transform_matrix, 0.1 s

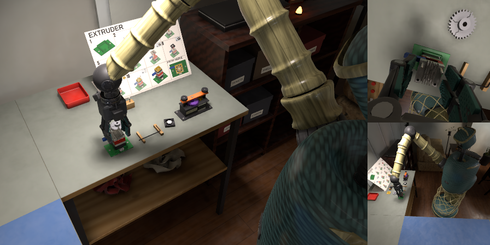R 709 -284 77, -1 1 -100, -66 -75 0, 55. Base. Camera 293 447 895, 17 -71 -68, -97 -26 2
matrix: 0.754 -0.657 -0.011 0.709 -0.657 -0.754 0.009 -0.284 -0.015 0.001 -1.000 0.077; gripper: 0.055
base: 0.000 0.000 0.000

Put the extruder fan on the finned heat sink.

matrix: 0.754 -0.657 -0.011 0.710 -0.657 -0.754 0.009 -0.283 -0.015 0.001 -1.000 0.089
